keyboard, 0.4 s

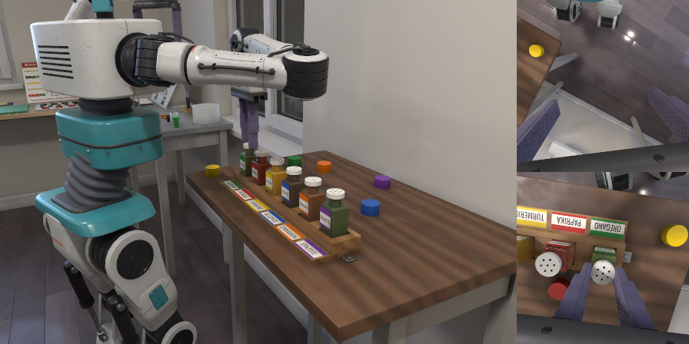R -29 287 1079, 0 100 0, -43 0 90, 33. L -308 53 1354, 0 100 0, -90 0 43, 128. Base. Camera 412, -1 33 95, 100 2 0

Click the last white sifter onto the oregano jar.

R> f18 x9
